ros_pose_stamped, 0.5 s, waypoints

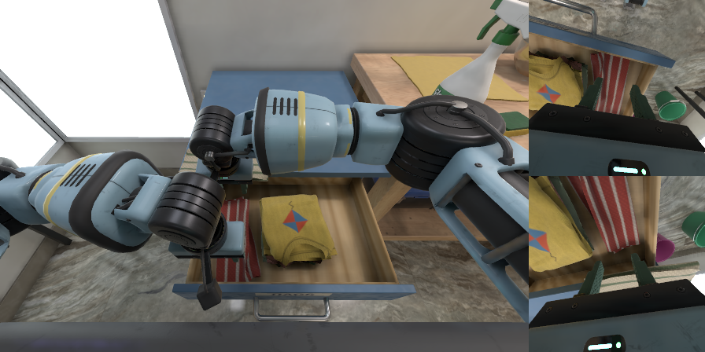R 501 81 143, 17 1 -99, 0 100 1, 50. L 336 89 143, 4 0 -100, -1 100 0, 50. Base. Head 0 52. Camera 207 0 570, 62 0 -79, 0 -100 0
right_pose: {position: {x: 0.5009, y: 0.0811, z: 0.1430}, orientation: {x: 0.002, y: 0.996, z: 0.003, w: 0.086}}
right_gripper: {position: 0.0499}
left_pose: {position: {x: 0.3360, y: 0.0886, z: 0.1434}, orientation: {x: -0.004, y: 1.000, z: -0.001, w: 0.022}}
left_gripper: {position: 0.0499}
base: {forward: 0.0000, left: 0.0000, turn_left: 0.000}
head: {pan: 0.000, tilt: 0.906}

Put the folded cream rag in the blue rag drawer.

right_pose: {position: {x: 0.5170, y: 0.0758, z: 0.1652}, orientation: {x: 0.133, y: 0.990, z: 0.045, w: 0.020}}
right_gripper: {position: 0.0539}
left_pose: {position: {x: 0.3539, y: 0.1179, z: 0.1664}, orientation: {x: 0.127, y: 0.991, z: 0.041, w: 0.007}}
left_gripper: {position: 0.0574}
base: {forward: -0.0001, left: 0.0000, turn_left: 0.000}
